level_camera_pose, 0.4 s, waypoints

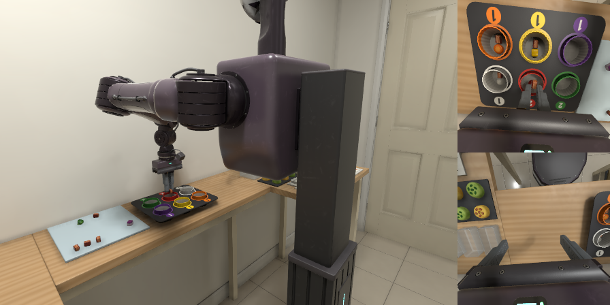R 25 301 1152, 0 100 0, -70 -1 -71, 110. L -251 366 959, -1 100 0, -70 0 -71, 11. Base. Camera 442, 0 23 97, 100 2 0
R506575538500600500430499429110 L437592490499600500430500429011 B500500500

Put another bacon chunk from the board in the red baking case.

L437593490500600500430500429010
